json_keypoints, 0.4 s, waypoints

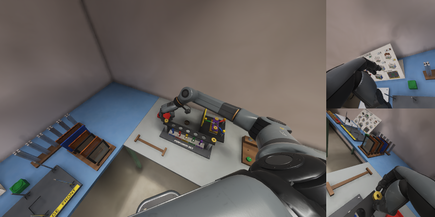R 521 -167 154, -7 8 -99, 37 93 5, 21, tips 17 24 124, 25 63 125, 6 60 125, -14 43 56. L 348 602 357, 0 0 -100, -23 -97 0, 96, tips 17 13 122, 29 -106 123, 6 -107 125, -18 -107 121. Base. Head -17 48. Camera 126 -24 721, 64 -20 -74, -30 -95 0
{"right": {"points": [529.6, -175.9, 273.4, 513.6, -185.7, 153.1, 528.8, -147.7, 154.9], "thumb": [16.6, 23.9, 123.9], "index": [24.9, 62.6, 125.1], "middle": [5.6, 60.1, 124.5], "ring": [-13.6, 43.1, 56.2]}, "left": {"points": [348.3, 601.4, 477.3, 334.7, 545.5, 357.0, 361.6, 658.3, 357.5], "thumb": [16.9, 12.7, 122.0], "index": [29.1, -106.0, 123.5], "middle": [5.6, -106.9, 124.6], "ring": [-18.0, -107.0, 121.0]}, "base": [0.0, 0.0, 0.000], "head": [-0.302, 0.834]}

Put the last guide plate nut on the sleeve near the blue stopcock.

{"right": {"points": [525.1, -171.8, 271.8, 533.2, -196.0, 150.4, 504.2, -140.1, 153.7], "thumb": [16.6, 17.2, 123.0], "index": [26.0, 76.1, 124.5], "middle": [5.6, 77.3, 123.9], "ring": [-13.6, 41.9, 61.5]}, "left": {"points": [347.1, 602.2, 476.6, 332.8, 547.1, 356.0, 361.5, 659.5, 357.1]}, "base": [-0.1, 0.0, 0.000]}
